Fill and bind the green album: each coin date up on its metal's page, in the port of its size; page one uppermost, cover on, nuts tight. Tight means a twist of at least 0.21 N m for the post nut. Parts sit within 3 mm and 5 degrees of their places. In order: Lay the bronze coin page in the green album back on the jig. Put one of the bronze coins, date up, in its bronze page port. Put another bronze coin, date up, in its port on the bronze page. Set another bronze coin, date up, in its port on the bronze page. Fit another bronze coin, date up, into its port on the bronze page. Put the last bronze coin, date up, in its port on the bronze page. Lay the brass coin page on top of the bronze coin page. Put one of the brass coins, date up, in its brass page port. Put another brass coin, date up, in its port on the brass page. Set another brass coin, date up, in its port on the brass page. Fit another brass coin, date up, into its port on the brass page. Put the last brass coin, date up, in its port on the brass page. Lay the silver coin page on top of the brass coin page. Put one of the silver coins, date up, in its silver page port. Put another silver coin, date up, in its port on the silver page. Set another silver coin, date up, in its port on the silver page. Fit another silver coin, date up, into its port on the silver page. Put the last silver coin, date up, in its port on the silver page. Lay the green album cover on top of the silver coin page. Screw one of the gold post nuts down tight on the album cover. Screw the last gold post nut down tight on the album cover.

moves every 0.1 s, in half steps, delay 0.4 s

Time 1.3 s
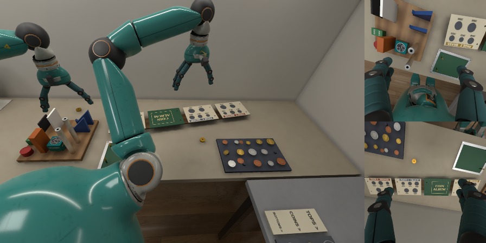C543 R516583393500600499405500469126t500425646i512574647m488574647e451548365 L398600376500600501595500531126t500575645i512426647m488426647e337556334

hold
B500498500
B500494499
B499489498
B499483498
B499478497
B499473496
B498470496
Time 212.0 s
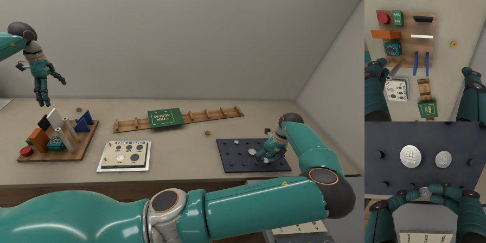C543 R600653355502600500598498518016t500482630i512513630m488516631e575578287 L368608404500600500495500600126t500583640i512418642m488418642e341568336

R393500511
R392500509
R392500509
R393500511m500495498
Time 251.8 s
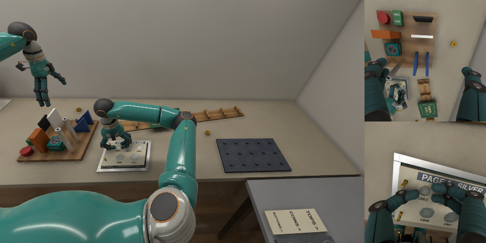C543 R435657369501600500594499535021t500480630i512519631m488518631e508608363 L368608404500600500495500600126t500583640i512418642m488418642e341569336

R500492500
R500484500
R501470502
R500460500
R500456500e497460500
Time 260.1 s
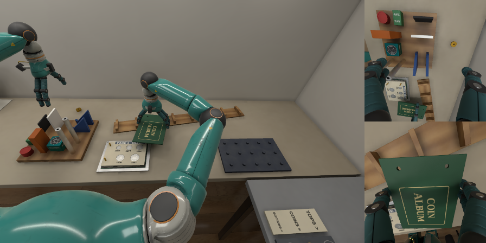C543 R472645398501600499600499496126t500422644i512572646m488572646e532597356 L368608404500600500495500600126t500583640i512418642m488418642e341568336

R462500453497430500500t500534508i500476505m500478505
R462500453497432500500
R461500452499432498500
R458502449500430500500e474498510
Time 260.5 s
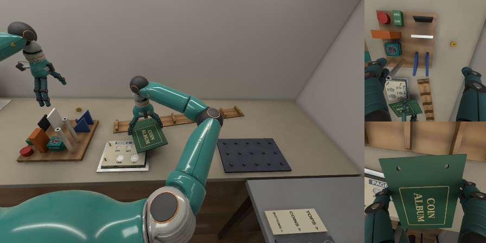C543 R464645388502600498589499546126t500422644i512572646m488572646e529598357 L368608404500600500495500600126t500583640i512418642m488418642e341568336

R458502449497432500500e471494509
R460504448499438498500e467504510
R463502455500446500500e465504509
R469508461499456498500e470506508
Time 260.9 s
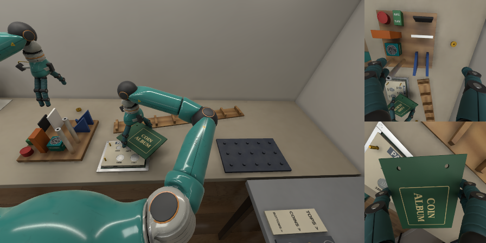C543 R456645378503600498554500584126t500422644i512572646m488572646e524599359 L368608404500600500495500600126t500583640i512418642m488418642e341568336

R478506474499470498500
R487508485500482500500
R493506492498492501500
hold
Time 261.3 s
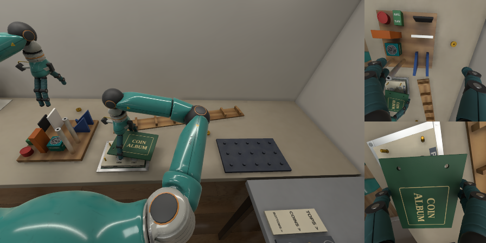C543 R447646367504600500511500599126t500422644i512572646m488572646e518599361 L368608404500600500495500600126t500583640i512418642m488418642e341569336

R500500500500500500500
hold
hold
R493500501
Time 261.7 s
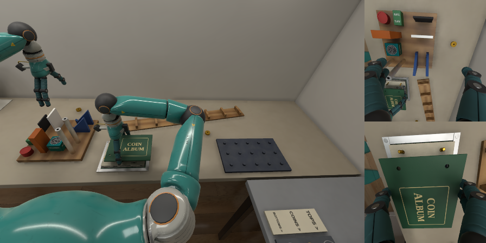C543 R444647363504600500494500600126t500422644i512572646m488572646e515600362 L368608404500600500495500600126t500583640i512418642m488418642e341569336

R482502500497500500500
R475506498
R475508498497502500500
R482508500
R489506499
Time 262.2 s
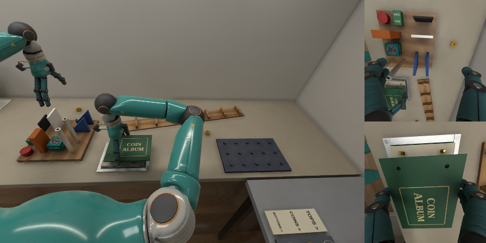C543 R443647363504600500494500600126t500422644i512572646m488572646e514600362 L368608404500600500495500600126t500583640i512418642m488418642e341569336

R494508500
R497508500
R500510500
R500514500
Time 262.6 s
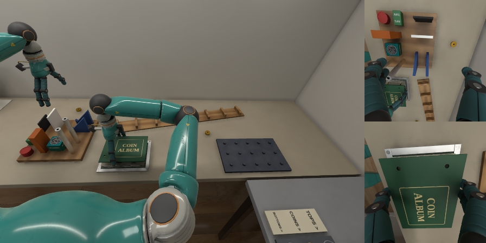C543 R438649363504600498495502600126t500422644i512572646m488572646e509601363 L368608404500600500495500600126t500583640i512418642m488418642e341569336

R500520500
R500524500
R500520500
R500510500
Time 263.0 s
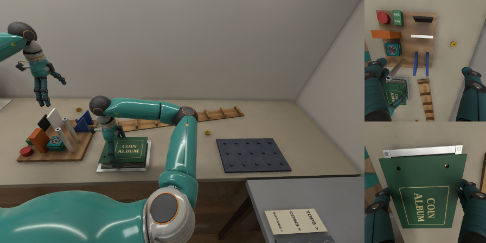C543 R438651363504600498495502600126t500422644i512572646m488572646e509602363 L368608404500600500495500600126t500583640i512418642m488418642e341569336

R500504500
hold
hold
hold
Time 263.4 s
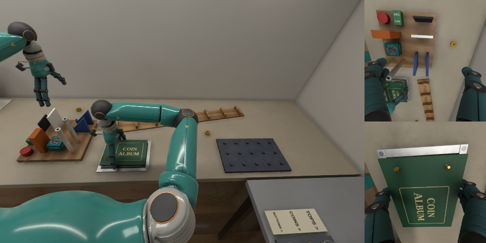C543 R437655363504600498495502600126t500422644i512572646m488572646e509605363 L368608404500600500495500600126t500583640i512418642m488418642e341569336

Rt500517506i500488504m500489503
Rt500499500i500500501m500500501
Ri500501500m500501500
Rt500498499i500502500m500502500
Rt500498498i500503499m500503499
Rt500494496i500508496m500508496
Rt500492494i500510494m500510494
Rt500496497i500508495m500508495
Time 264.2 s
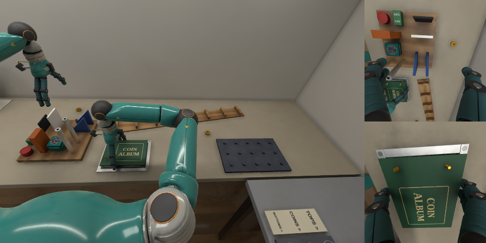C543 R437656363504600498495502600126t500420643i512574646m488574646e509605363 L368608404500600500495500600126t500583640i512418642m488418642e341569336

hold
Ri500501499
hold
hold
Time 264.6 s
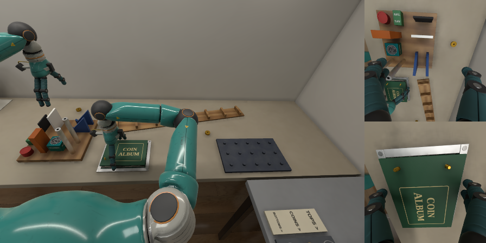C543 R437656363504600498495502600126t500413639i512583641m488583642e509605363 L368608404500600500495500600126t500583640i512418642m488418642e341569336

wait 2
R500494500
R500486500
R500474500
R500466500
R500470500
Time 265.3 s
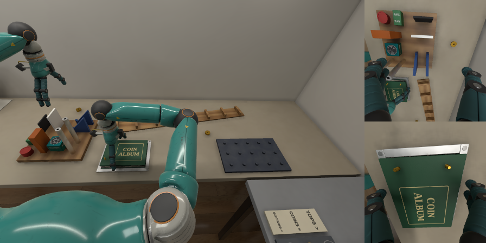C543 R437656363504600498495502600126t500413638i512585640m488585640e509605363 L368608404500600500495500600126t500583640i512418642m488418642e341569336

R500482500
R500492500
hold
hold
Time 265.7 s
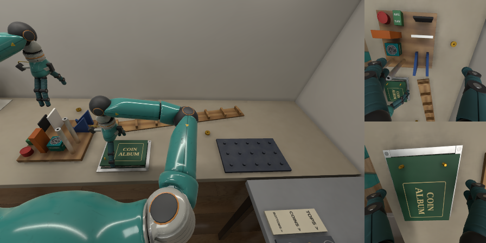C543 R437650363504600498495502600126t500413638i512585640m488585640e509602363 L368608404500600500495500600126t500583640i512418642m488418642e341569336

hold
Rt500501501m500499501
Rt500504502i500497502m500496502
Rt500507505i500493505m500493505
Rt500509506i500491506m500491506
Rt500508505i500492505m500492505
hold
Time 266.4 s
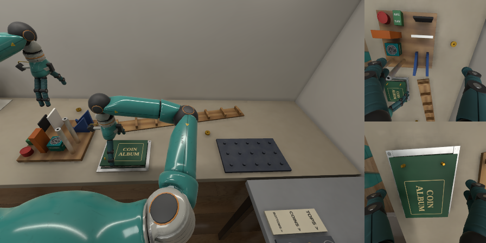C543 R437648363504600498495502600126t500414638i512585640m488585640e509601363 L368608404500600500495500600126t500583640i512418642m488418642e341569336

hold
hold
hold
R500490500t500508500i500491500m500491500e502484499
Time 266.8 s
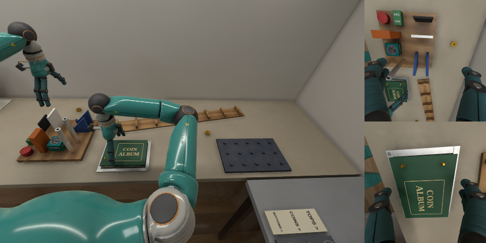C543 R437648363504600498495502600126t500422644i512577645m488577645e509601363 L368608404500600500495500600126t500583640i512418642m488418642e341569336

R504480502t500512500i500487500m500487500e510470496
R526482509t500511500i500489500m500489500e533468492
R551492519498502501500t500509499i500489499m500489499e552484489
R576498527498504501500t500507500i500489500m500489500e573498484
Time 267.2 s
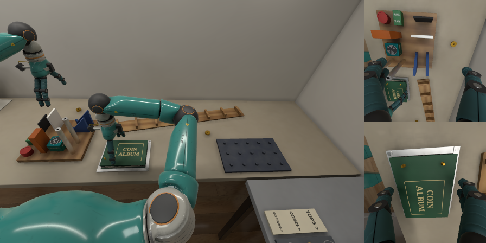C543 R437648363504600498495502600126t500425646i512574647m488574647e509601363 L368608404500600500495500600126t500583640i512418642m488418642e341569336

R591500532500506500500t500506500i500489500m500489500e588500476
R598498537501506502500t500506500i500488500m500488500
R601500537501506502500t500507500i500488496m500488496
R601500537500508500500t500507499i500488491m500488491
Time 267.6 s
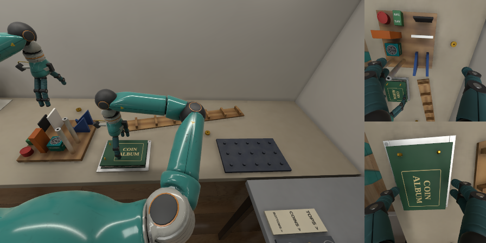C543 R445645366503600498496503600101t500439646i512558647m488558647e514596362 L367608404500600500495500600126t500583640i512418642m488418642e341569336

R601500537500508500500t500508500i500487485m500487485
R601498537500508500500t500509497i500489488m500489488
R601498537502508499500t500509494i500490493m500490493
R601500537502508499500t500509490i500497498m500497498e558492454
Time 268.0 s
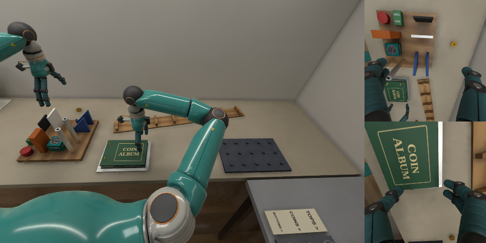C543 R466645373502600498501502600078t500447646i512543645m488543645e534596355 L368608404500600500495500600126t500583640i512418642m488418642e341569336

R599500538501508502500t500513486i500496499m500496499e552490453
R599500538501508502500t500511490e543492458
R600502535500508500500t500509494e537494460
R600500535502506499500t500502501
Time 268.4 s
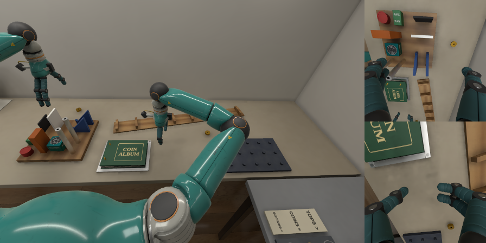C543 R488645381502600498507501600053t500459642i512529631m488529631e549596346 L368608404500600500495500600126t500583640i512418642m488418642e341569336

R601500537503506500500t500500503i500494498m500494498
R601502537503508500500t500500499i500499500m500499500
R600506535500508500500t500503498
R594514535500506500500
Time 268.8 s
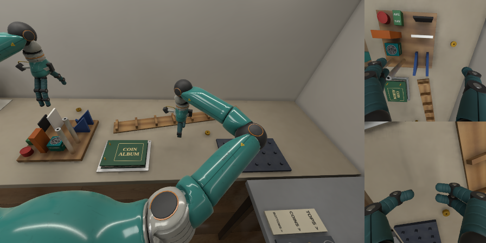C543 R509645389501600499513501599037t500472629i512526631m488526631e558594336 L368608404500600500495500600126t500583640i512418642m488418642e341569336

R586520531502506499500
R566528524502504499500
R547532517
R525530510500502500500
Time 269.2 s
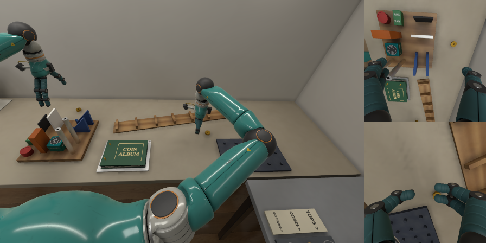C543 R531646396500600499518501598034t500473630i512524630m488524630e563594331 L368608404500600500495500600126t500583640i512418642m488418642e341569336

R508524503
hold
R500504500
hold
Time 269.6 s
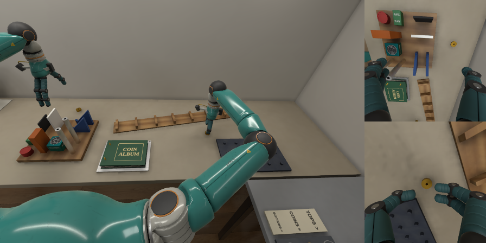C543 R544652401500600500520500598034t500474629i512525630m488525630e564596330 L368608404500600500495500600126t500583640i512418642m488418642e341569336

hold
hold
R497508503
R497518503
R497526503
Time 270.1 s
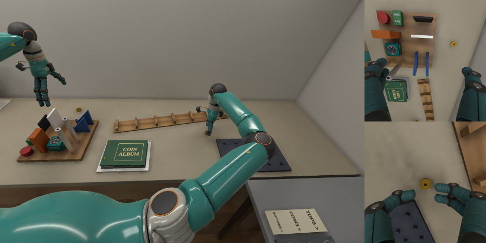C543 R544654401500600500521500598034t500474629i512525630m488525630e564597330 L368608404500600500495500600126t500583640i512418642m488418642e341569336

R497528503
R497528500
R500524500t500503500i500496500m500496500
R500516500t500511500i500490500m500490500
Rt500501499i500499499m500499499
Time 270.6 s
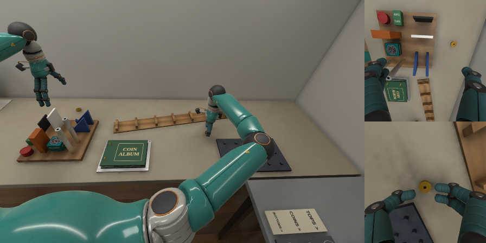C543 R544657402500600500521500598034t500474629i512525630m488525630e564599330 L368608404500600500495500600126t500583640i512418642m488418642e341569336

R500502500t500501500i500498500m500498500
Rt500497500m500499500
R500500500t500501499i500496499m500496499
Rt500504498i500495499m500495499
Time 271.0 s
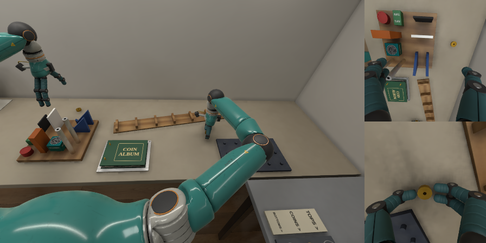C543 R544662402500600500521500598027t500477630i512521631m488521631e564600330 L368608404500600500495500600126t500583640i512418642m488418642e341569336

Rt500505500i500495500m500496500
Rt500500501i500501501m500500501
Rt500502499i500500499m500499499
Rt500504498i500498499m500497498
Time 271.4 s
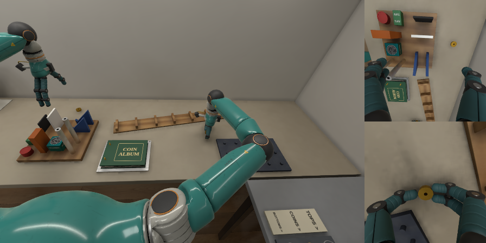C543 R544663402500600500521500598024t500478629i512519630m488519630e564600330 L368608404500600500495500600126t500583640i512418642m488418642e341569336

R500498500t500505497i500497498m500496497
R500490500t500506498i500496499m500494498
R497478500
R486462496501498502500
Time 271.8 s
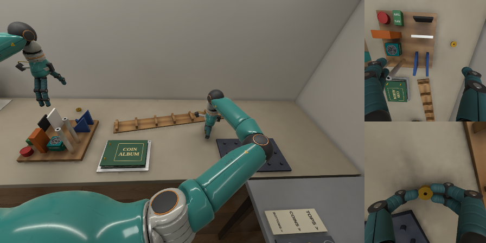C543 R544663402500600500521500598021t500479630i512517630m488518631e564600330 L368608404500600500495500600126t500583640i512418642m488418642e341569336

R471450491500494500500i500496498
R443454486500490500500
R416464480500486500500
R402476476500484500500
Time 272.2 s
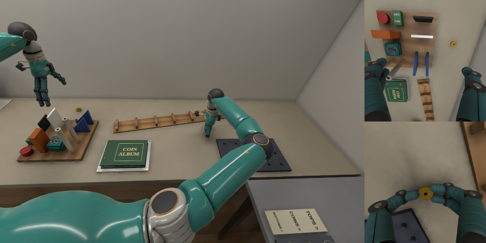C543 R543660402500600500521500598019t500481629i512517630m488518630e564600330 L368608404500600500495500600126t500583640i512418642m488418642e341569336

R397486476500484500500
R395494474500482500500e477498531
R394498476500482500500
R394500476500482500500
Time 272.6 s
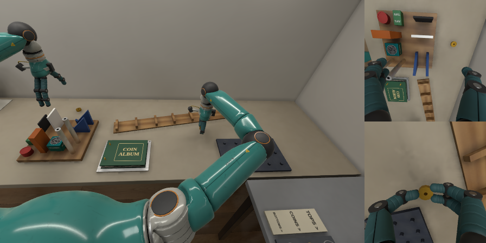C543 R532651399500600500514500599019t500481629i512516630m488517631e563597331 L368608404500600500495500600126t500583640i512418642m488418642e341569336

R395500474498480501500
R395500474498480501500
R395500474500480500500
R394500476500480500500
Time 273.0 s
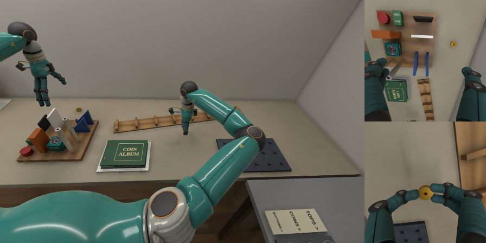C543 R510649394501600501501499600019t500481629i512516630m488517631e558597337 L368608404500600500495500600126t500583640i512418642m488418642e341569336

R395500474498480501500e433500545
R395500474498482501500
R395500474500482500500
R395500474500482500500
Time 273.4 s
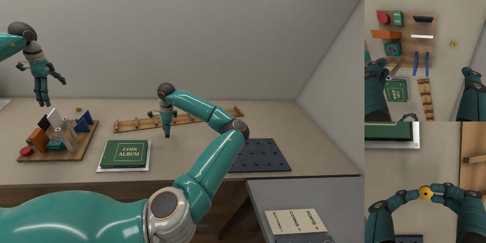C543 R487649388500600501486499599019t500481629i512516630m488517631e548600347 L368608404500600500495500600126t500583640i512418642m488418642e341569336

R397500476500482500500
R401500477501484502500
R407500478501486502500
R422500480500490500500
